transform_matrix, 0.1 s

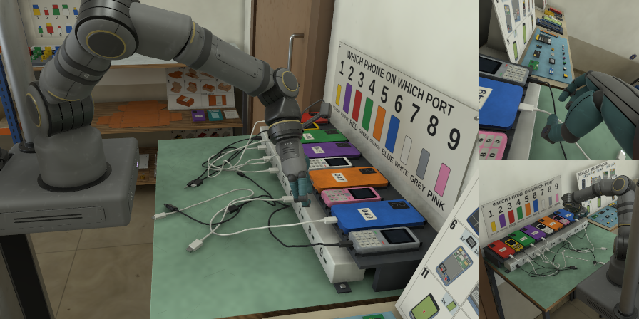R 514 -210 111, 35 -13 -93, -36 -93 0, 16, tips 14 19 90, 14 59 91, 6 37 62. Base. Camera 297 -776 502, 14 88 -46, 99 -15 1
matrix: 0.863 -0.362 0.352 0.514 -0.337 -0.932 -0.133 -0.210 0.377 -0.004 -0.926 0.111; gripper: 0.016; thumb: 0.014 0.019 0.090; index: 0.014 0.059 0.091; middle: 0.006 0.037 0.062
base: 0.000 0.000 0.000

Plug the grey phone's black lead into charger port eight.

matrix: 0.770 -0.555 0.315 0.506 -0.515 -0.832 -0.206 -0.200 0.377 -0.003 -0.926 0.108
